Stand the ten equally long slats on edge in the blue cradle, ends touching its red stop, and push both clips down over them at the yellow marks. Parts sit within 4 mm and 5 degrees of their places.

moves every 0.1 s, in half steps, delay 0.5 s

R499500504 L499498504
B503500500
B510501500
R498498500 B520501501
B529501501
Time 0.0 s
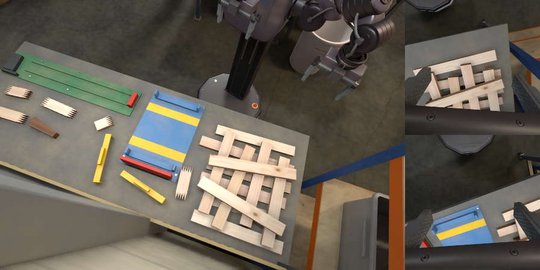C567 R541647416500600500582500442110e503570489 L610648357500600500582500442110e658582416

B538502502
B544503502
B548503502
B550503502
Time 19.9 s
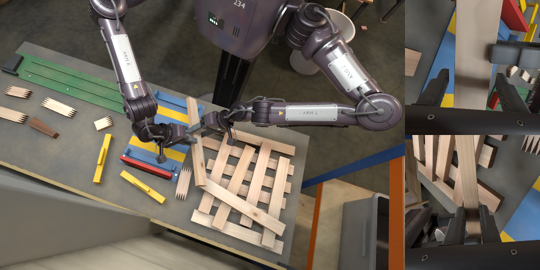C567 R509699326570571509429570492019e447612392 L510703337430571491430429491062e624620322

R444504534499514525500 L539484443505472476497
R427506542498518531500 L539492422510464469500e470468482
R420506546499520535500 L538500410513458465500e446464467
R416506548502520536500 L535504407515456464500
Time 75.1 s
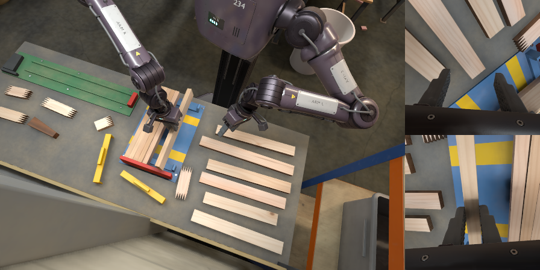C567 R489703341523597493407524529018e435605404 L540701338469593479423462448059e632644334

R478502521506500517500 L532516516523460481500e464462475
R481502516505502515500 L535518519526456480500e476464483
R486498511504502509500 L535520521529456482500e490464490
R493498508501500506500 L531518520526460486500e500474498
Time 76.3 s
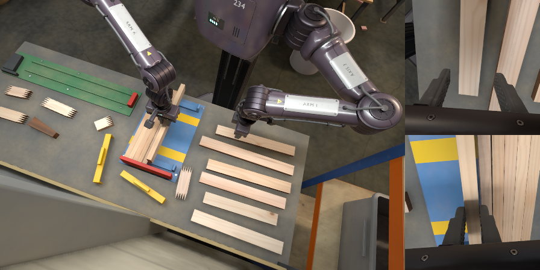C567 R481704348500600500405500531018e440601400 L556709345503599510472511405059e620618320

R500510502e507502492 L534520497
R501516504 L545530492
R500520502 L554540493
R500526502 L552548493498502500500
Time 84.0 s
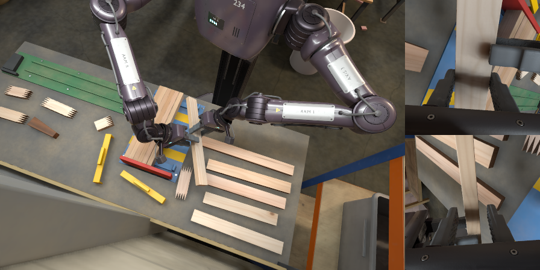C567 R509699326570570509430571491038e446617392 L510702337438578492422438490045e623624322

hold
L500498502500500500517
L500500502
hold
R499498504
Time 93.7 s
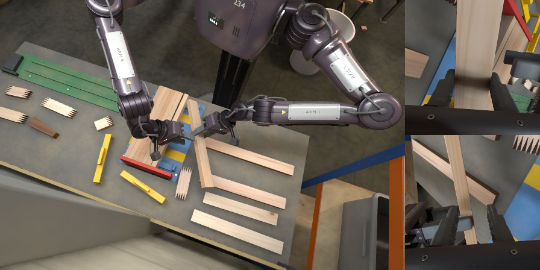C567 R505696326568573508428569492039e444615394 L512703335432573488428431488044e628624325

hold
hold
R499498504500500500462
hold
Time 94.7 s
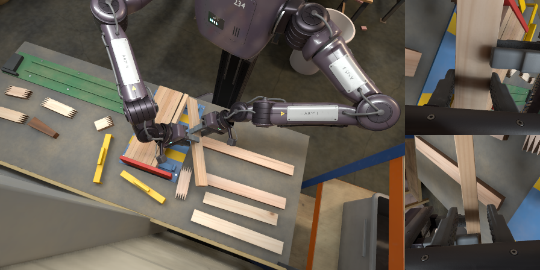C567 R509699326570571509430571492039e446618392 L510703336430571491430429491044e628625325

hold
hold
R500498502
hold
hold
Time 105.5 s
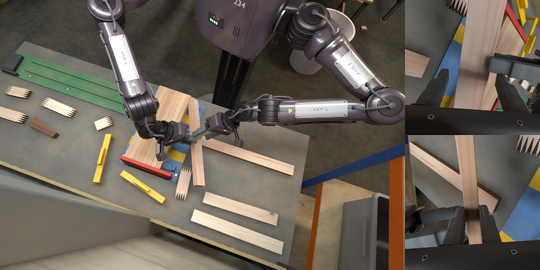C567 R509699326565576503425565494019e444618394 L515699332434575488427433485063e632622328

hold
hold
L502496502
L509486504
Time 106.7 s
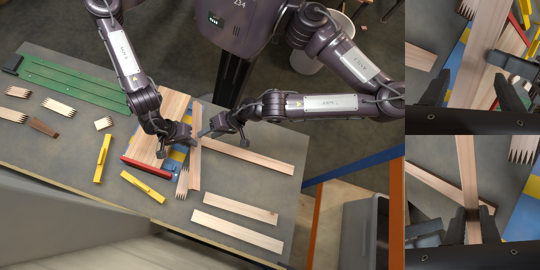C567 R509698323560580495420560499018e443617396 L520693330440579490423439481059e634618329

R478508531507512525500 L514516391510454478500
R480506533507512525500 L516526390512454479500
R480506533505512525500 L516538390514454481500e426496460
R480506533507512525500 L516544392514454481500
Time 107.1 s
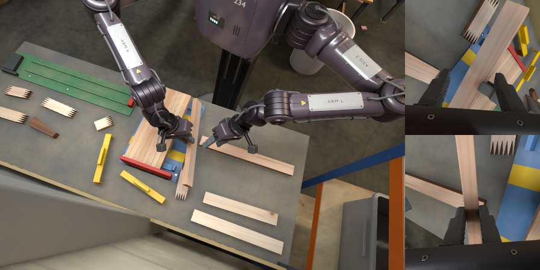C567 R505700328547588492412547507018e441615397 L525689317450585482423447465059e634616328

R479506535509514525500 L516544392515454483500
R478504533509512525500 L515546397517454484500
R484504530509510523500 L511542410516460488500
R485502526506508517500 L509536428512466491500
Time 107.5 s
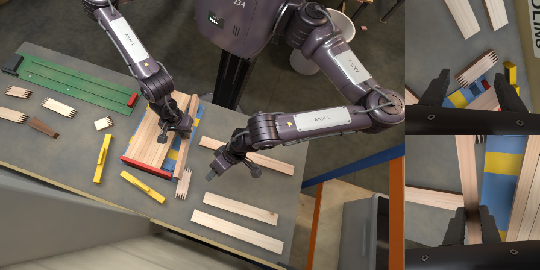C567 R500702334528596493406528518018e441611397 L528694292472593477433464435059e621615320

R490500519504506511500 L508524451509476494500
R495500513504504507500 L505512474505488497500
L502504491
hold
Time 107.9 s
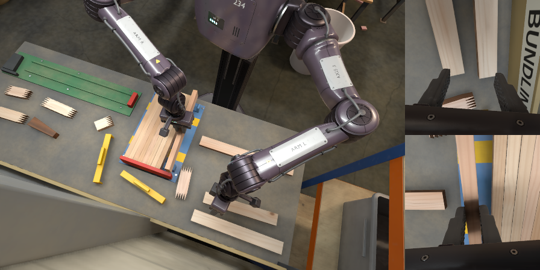C567 R496704340511599497404511527018e444608395 L531704270490598482453480414059e602616313

hold
hold
hold
hold
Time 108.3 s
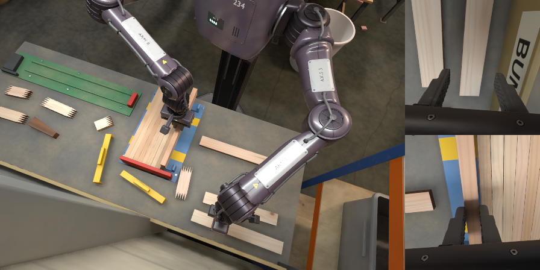C567 R494705344500600501405500532018e446607393 L532710258497599490470489405059e588619312

R499498504
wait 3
R499502504 L509502502
R501506504 L518508498
R500510502 L533520491
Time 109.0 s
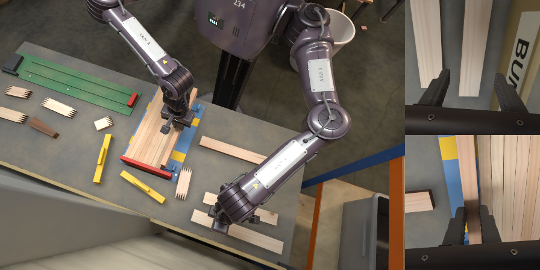C567 R494705344500600501405500532018e446607393 L532710258497599489470489405059e588620312

R500514502 L544530487498500500500
R500522502 L550540483498502500500
R501526504 L547548482
R497526505 L536552486
R495526503 L521550492
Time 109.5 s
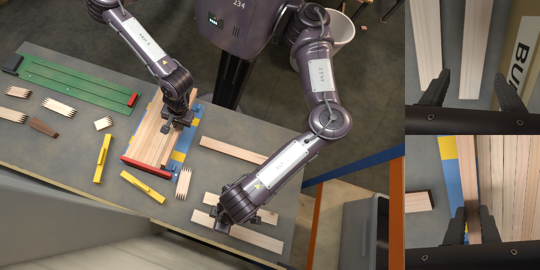C567 R494705344500600501405500532018e446608392 L534711257497599489470489405059e589620312

R493522504 L507542496
R490518502e501506496 L500532500
R489512498e501502496 L498520500
R491506496e501504496 L498512502
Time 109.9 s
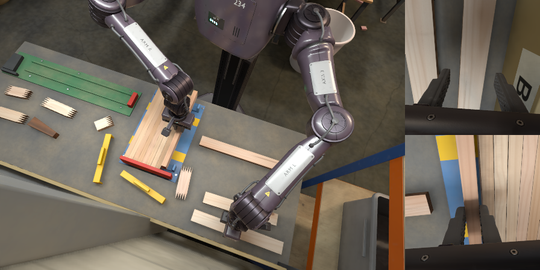C567 R494710344500600501405500532018e447610392 L544720253497599489469488406059e593624313

R493502495e505504495
R493500497e505504495
R494500501e503502495
Re503500495
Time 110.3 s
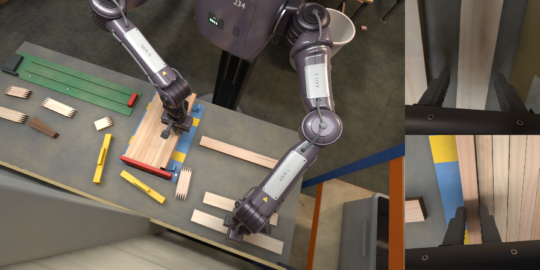C567 R493715344500600501405500532018e447613392 L547729251497599489469488406059e589629313

hold
hold
hold
R498498502500500500500
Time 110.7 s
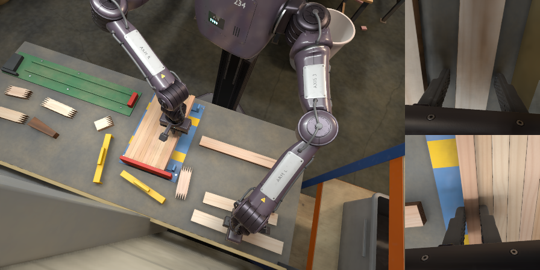C567 R492717342501600501405501532018e447614391 L547732250497599489469488406059e588630313

hold
hold
hold
hold
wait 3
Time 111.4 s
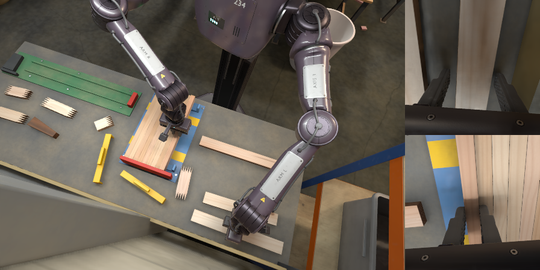C567 R492717342501600501405501532018e447614391 L547732250497599489469488406059e588630313

R498498502500500500510 L501498504500500500460
R498498502500500500508 L501498504500500500460
L501498504500500500460
hold
L499496504500500500460
L499496504498500500490
R501496504 L499494504498500500490
R499488504 L501488504500500500490
R497476503498500500500 L501474504
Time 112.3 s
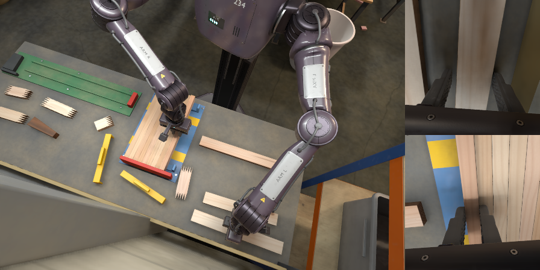C567 R492717342501600501405501532018e447614391 L547732250497599489469488406047e588630313

R498454502 L500454508500502500500
R502434500499498496500 L497436515496504501500
R505426497498494490500 L490426531493510504500
R509430492495492487512 L480426551489518504500
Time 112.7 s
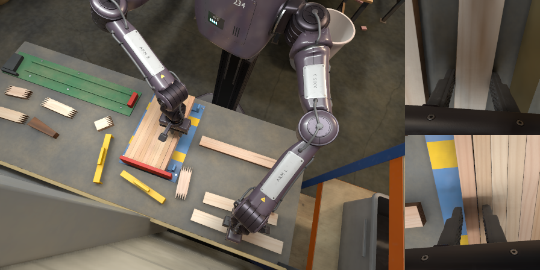C567 R492717342501600501405501532026e447613391 L547732250497599488469488406046e589630313

R512448487494490481500 L471430574483528508500e575486515
R513470483493486477500 L463436588480534510500e578494522
R512486481493484475500 L459452597479538515500e573492525
R515494483494486473500 L455470604479540517500e561496526
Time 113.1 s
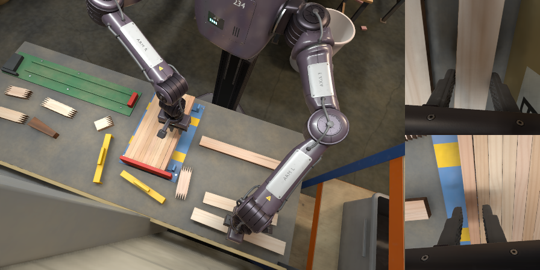C567 R491710342501600500405501532026e445608393 L546725251496599488468487406046e594625313

R515498483496486472500 L453484608479540519500e555502527
R515498483496484472500 L452492610482540520500e544504525
R513496483496484472500 L454496610482540520500
R513496485497486474500 L454496610484540522500
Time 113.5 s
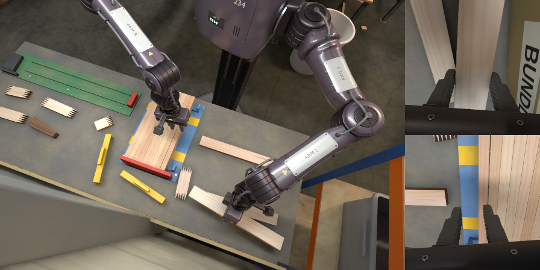C567 R494697339514599497404514525029e441605398 L542710263489597478454476415046e612621317

R515494485499486474500 L452494612487540523500
R516494486498486472500 L452494612487540525500
R513496485499486474500 L454494612489540527500
R513496485500486473500 L458492609491540526500
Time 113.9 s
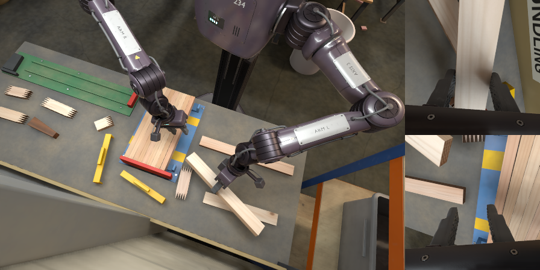C567 R497695334536593496408537511038e438609400 L531704288466589469434454441046e625620323

R512496489501486477500 L463494596493534524500
R511498494500490482500 L470496578496528521500
R516506497501494487500 L479496556499520515500e489508494
R521514502501496494500 L489498533499510506500
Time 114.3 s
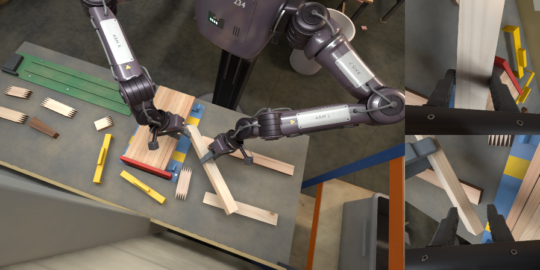C567 R500694330555583500417555500038e439613399 L520703313442577473430437468046e632623328

R524520505 L495498513498504502500
R522522506
R515514505
R507506505
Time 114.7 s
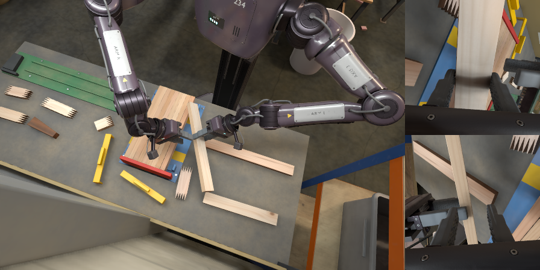C567 R503694326569573506428569493038e443616395 L512702333424564487437423489046e634626330

hold
hold
hold
R501498504
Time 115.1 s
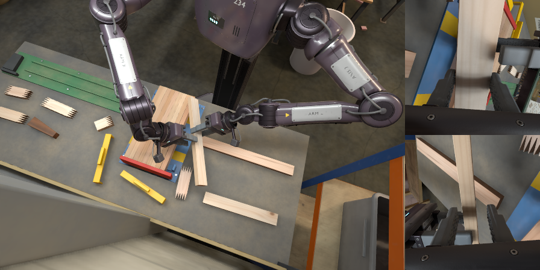C567 R508698326570571508430571492038e446619393 L511702337422562491439421493046e633626329

R503496503
R503494503
R503494503500498500462
hold
R501498504
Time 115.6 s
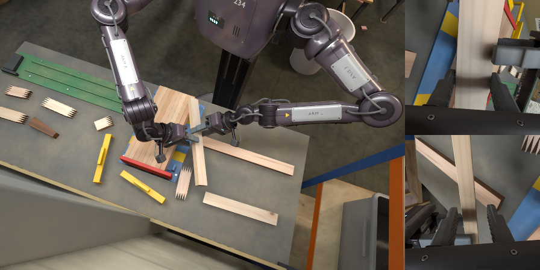C567 R509699326570571508430571492038e446620393 L511702337422562491439421492046e633626329

hold
hold
hold
L501498504500500500516
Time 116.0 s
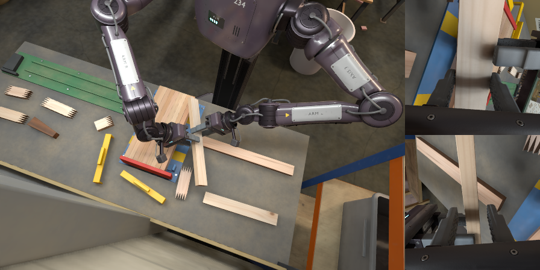C567 R510699326570571509430571491038e446620393 L511702337422562491439421492046e633626329

hold
hold
hold
hold
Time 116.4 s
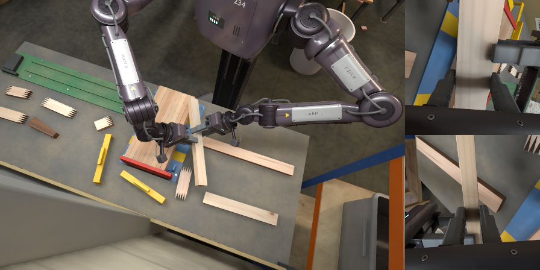C567 R510699326570571509430571492019e446620393 L511702337422562491439421492046e633626329

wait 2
L505496503
L513490503
L524480505
R499498506500502502500 L531474504497502497500
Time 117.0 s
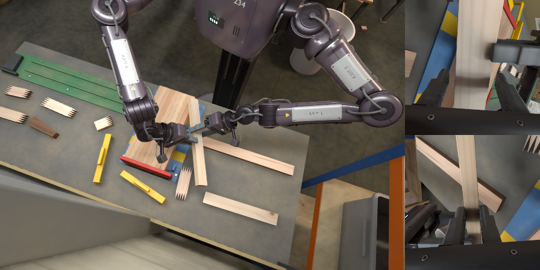C567 R510699326570571509430571491019e446620393 L511702337422562491439421492062e633626329

R496500509500506508500 L536474494496506491500
R493502514497508515500 L537478482494508483500
R488504519499512523500 L532488469492512473500
R486506521500516529500 L528496457489516466530
R484508522499518533500 L526500449486516462500
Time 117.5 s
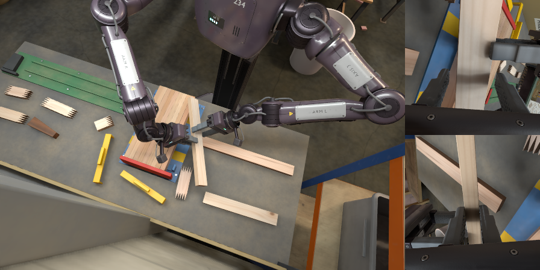C567 R510699326570571509430571491019e446620393 L514700337422562491439421492062e636624331

R483508524501520533500 L526500448483514461500
R483506526503520532500 L527498445481512461500
R483504526503518534500 L527496445481512461500
R483506528505518534500 L525496446480512461500
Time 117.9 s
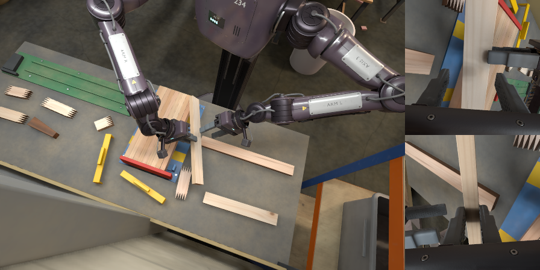C567 R508700329562579504422562496019e443618396 L522696333430571493429430500062e641619335

R483506528505518534500 L525496444478510464500e442486459
R483504528507518531500e530474475 L523496444476508466500
R485502528508516529500e535478472 L522494448477508468500
R487502523507514525500e533486474 L518494459480506476500
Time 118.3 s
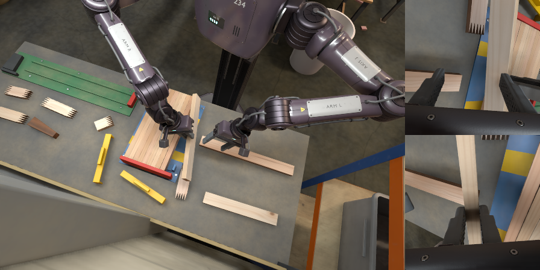C567 R505702333540591496409540509019e440615398 L528696321452587490413454516081e634618329

R490502519506510519500e528482480 L514496470486504483500
R494500511502506510500e520480488 L509496484492502490500
R497498507501502504500e511486494 Le489492494
L500498502498500498500
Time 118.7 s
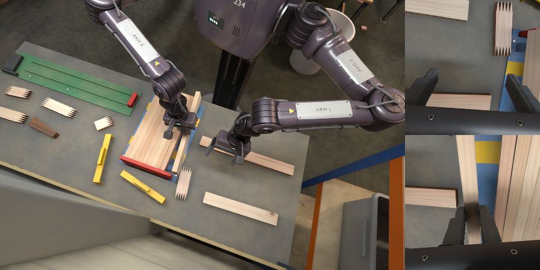C567 R501704339515599496404515524019e444610394 L534695308476594478406482528092e623616321

hold
L499500504
hold
hold
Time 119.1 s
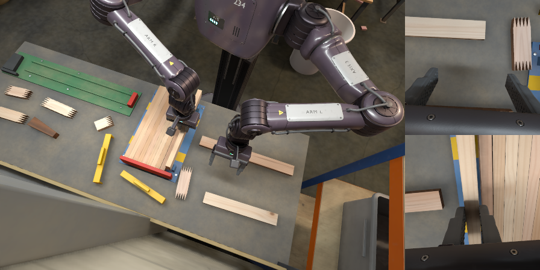C567 R499704342500600500405500532019e450606390 L537694300488594468405499532092e617614318

hold
R501496504
hold
R500496502
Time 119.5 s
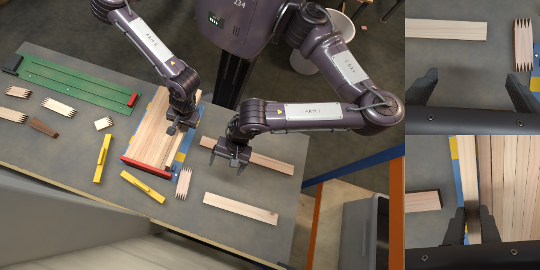C567 R499704342500600500405500532019e450605390 L537694300489594467405500532092e616613318

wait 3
R499500504
R499504504
R499508504500502500500
R498512502
R498516502
R499516504
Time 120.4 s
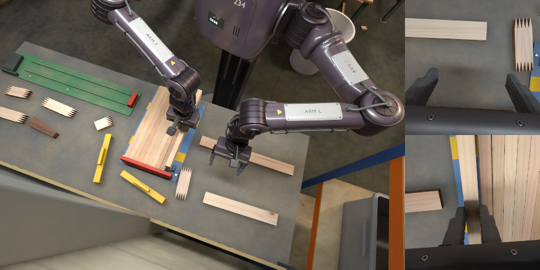C567 R499704342500600500405500532019e451605390 L537694300489594468405500532092e616613318

R497510505
R493504506
R491500506
R491500506
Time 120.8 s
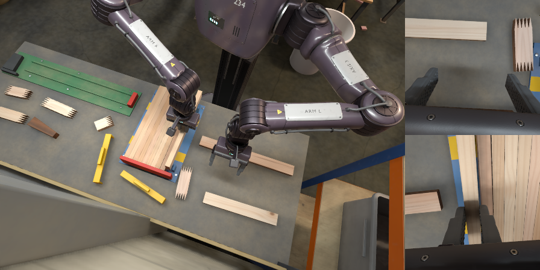C567 R499706342500600500405500533019e451606389 L537694300489594468405500532092e616613318

R493502506
R495506505
R497514505
R497520503
